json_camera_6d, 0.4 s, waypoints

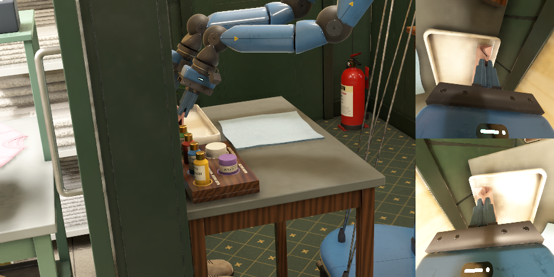R -121 -146 1997, -42 88 20, 87 34 35, 4. L -70 -77 1799, -42 88 20, -87 -34 -35, 5. Base. Camera 649, -7 -93 -35
{"right": {"position": [-0.121, -0.146, 1.997], "rotation": [-0.242, -0.322, 0.915, 0.873, 0.340, 0.350], "gripper": 0.004}, "left": {"position": [-0.070, -0.077, 1.799], "rotation": [0.242, 0.322, -0.915, -0.874, -0.338, -0.350], "gripper": 0.005}, "base": [0.000, 0.000, 0.000]}

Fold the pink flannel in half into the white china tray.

{"right": {"position": [-0.078, -0.109, 2.021], "rotation": [-0.242, -0.322, 0.915, 0.874, 0.338, 0.350], "gripper": 0.000}, "left": {"position": [-0.026, -0.040, 1.823], "rotation": [0.241, 0.322, -0.915, -0.874, -0.339, -0.349], "gripper": 0.004}, "base": [0.000, 0.000, 0.000]}
